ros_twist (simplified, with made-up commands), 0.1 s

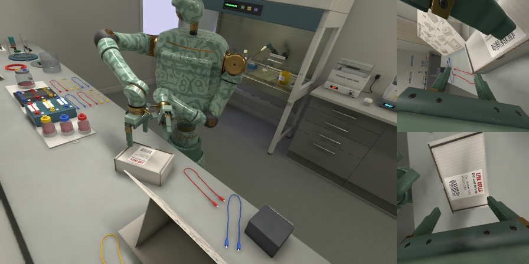R 500 -43 161, 1 0 -100, 100 3 1, 110. L 415 54 157, 71 51 -48, -33 -37 -87, 55. Base. Camera 1133 383 705, -81 -21 -55, -33 93 13

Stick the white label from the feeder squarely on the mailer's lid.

right_twist: {linear: {x: 0.010, y: -0.035, z: 0.056}, angular: {x: 0.00, y: 0.00, z: 0.00}}
right_gripper: {position: 0.110}
left_twist: {linear: {x: 0.000, y: 0.000, z: 0.000}, angular: {x: 0.00, y: 0.00, z: 0.00}}
left_gripper: {position: 0.055}
cmd_vel: {linear: {x: 0.000, y: 0.000}, angular: {z: 0.00}}
